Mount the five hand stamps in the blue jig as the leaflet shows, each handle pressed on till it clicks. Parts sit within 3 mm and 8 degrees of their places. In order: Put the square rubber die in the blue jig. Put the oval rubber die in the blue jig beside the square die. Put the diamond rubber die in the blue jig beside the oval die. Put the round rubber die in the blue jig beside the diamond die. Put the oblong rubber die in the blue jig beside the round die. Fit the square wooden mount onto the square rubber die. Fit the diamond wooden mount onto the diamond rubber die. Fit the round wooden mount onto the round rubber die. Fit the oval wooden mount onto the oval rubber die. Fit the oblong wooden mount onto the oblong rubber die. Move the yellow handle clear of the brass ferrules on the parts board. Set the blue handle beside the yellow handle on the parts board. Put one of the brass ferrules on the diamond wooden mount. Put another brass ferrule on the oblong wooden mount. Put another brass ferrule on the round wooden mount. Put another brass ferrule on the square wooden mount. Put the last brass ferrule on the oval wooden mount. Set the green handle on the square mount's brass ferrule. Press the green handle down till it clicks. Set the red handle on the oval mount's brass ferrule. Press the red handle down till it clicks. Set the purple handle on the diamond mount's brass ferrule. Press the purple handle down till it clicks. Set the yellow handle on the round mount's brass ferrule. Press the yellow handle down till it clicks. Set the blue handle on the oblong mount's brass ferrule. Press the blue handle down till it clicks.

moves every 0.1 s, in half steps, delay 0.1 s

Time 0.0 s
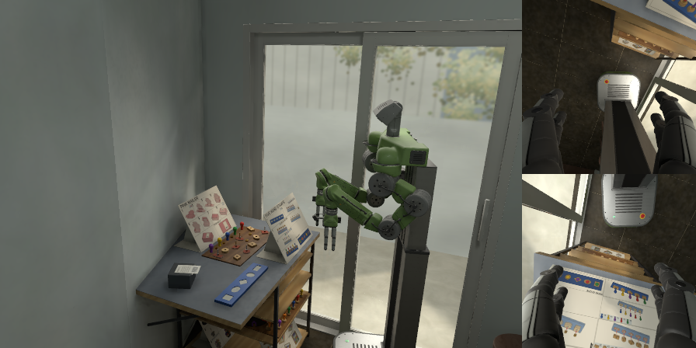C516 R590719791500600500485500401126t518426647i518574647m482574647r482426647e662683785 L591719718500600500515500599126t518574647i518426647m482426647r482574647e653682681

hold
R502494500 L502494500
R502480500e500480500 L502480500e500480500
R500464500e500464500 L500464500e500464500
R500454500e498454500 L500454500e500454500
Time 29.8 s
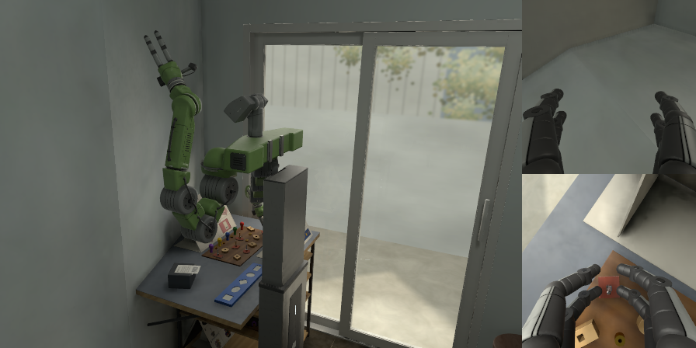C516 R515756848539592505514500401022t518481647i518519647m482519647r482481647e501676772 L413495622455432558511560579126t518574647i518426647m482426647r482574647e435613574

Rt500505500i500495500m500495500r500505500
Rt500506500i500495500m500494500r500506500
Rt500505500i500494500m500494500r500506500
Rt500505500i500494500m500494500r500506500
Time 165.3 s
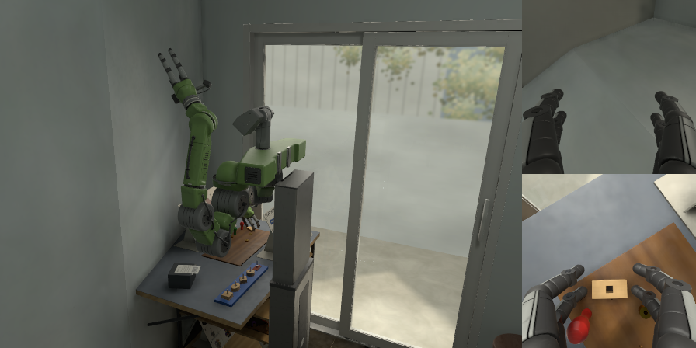C516 R492761859533592522555500416069t518457647i518542647m482542647r482458647e493681775 L425509618451432554505560580126t518574647i518426647m482426647r482574647e450627571

R501498497
hold
Rm500485500r500514500
Rm500489501r500511501
Rm500489501r500511501
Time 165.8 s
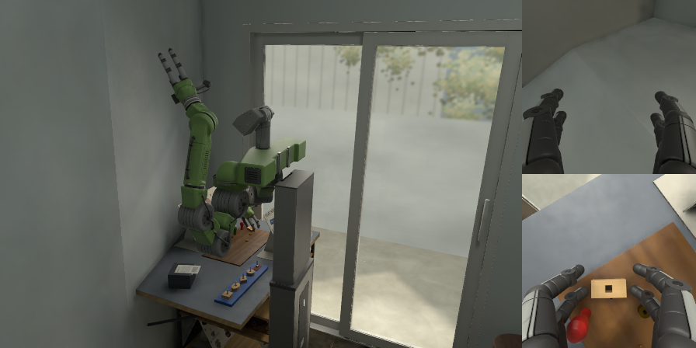C516 R492761859533592522555500416069t518457647i518542647m482536647r482464647e493682775 L425509617451432554505560580126t518574647i518426647m482426647r482574647e450627571

Rm500489501r500510501
Rr500510501
Rm500487500r500511501
Rr500512500
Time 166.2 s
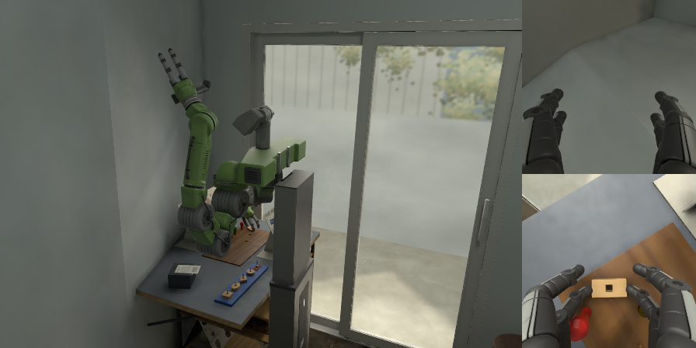C516 R491761859533592522555500416069t518457647i518542647m482534650r482466650e493681775 L425509617451432554505560580126t518574647i518426647m482426647r482574647e450627571

hold
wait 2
R501472497
R500440489498502501500
R487420462497506503500
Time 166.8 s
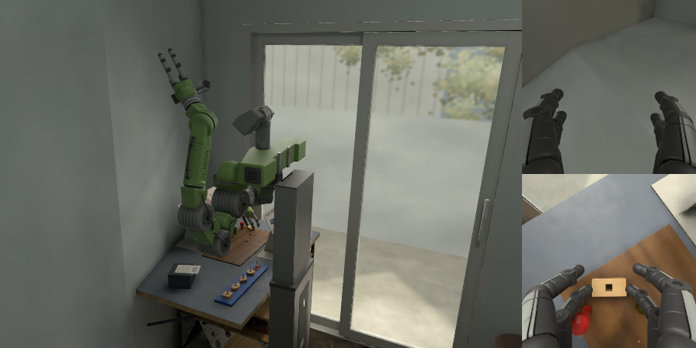C516 R491757859532592522555500416069t518457647i518542647m482533650r482466651e493682774 L424509618451432554505560580126t518574647i518426647m482426647r482574647e450627571

R474418428497510503500
R465442399497510503500
R462474383496508502500
R468512376
